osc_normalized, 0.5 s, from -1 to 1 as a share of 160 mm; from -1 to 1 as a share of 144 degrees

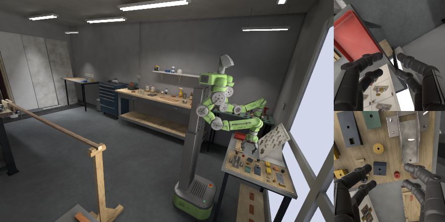R 398 -108 106, 0 -1 -100, -99 16 0, 60, tips 18 -41 147, 18 35 147, -18 35 147, -18 -35 147. L 441 475 176, 0 0 -100, 54 84 0, 26, tips 18 21 146, 18 -21 147, -18 -21 147, -18 21 147. Base. Camera 278 -1432 766, -44 84 -32, 87 49 8

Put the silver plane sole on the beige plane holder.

[-0.318, -0.242, -0.219, 0.000, -0.001, 0.045, -0.05, 0.000, 0.000, 0.000, 0.000, 0.000, 0.000, 0.000, 0.000, 0.000, 0.000, 0.000, 0.000, -0.001, 0.000, 0.001, 0.000, 0.000, 0.000, 0.59, 0.000, 0.000, 0.000, 0.000, 0.000, 0.000, 0.000, 0.000, 0.000, 0.000, 0.000, 0.000, 0.000, 0.000, 0.000]
